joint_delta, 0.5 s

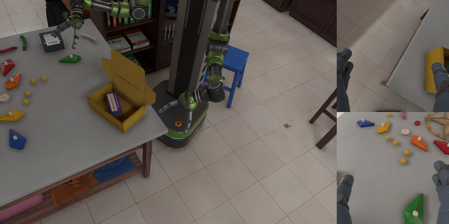R joints 44 6 101 63 -98 41, 559 -440 960, 79 -2 -61, 0 -100 2, 126, tips 0 -75 145, 12 73 147, -12 74 146. L joints 28 5 95 67 -86 58, 601 307 905, 67 -17 -72, 5 -96 27, 126, tips 0 75 146, 12 -74 147, -12 -74 147. Torso joints 658. Base. Camera 1285 641 1886, -56 -30 -77, -57 82 9

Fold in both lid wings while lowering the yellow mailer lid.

R501499501500499500500t500500500i500500500m500500500 L500498502500500500500t500500500i500500500m500500499 B514522458
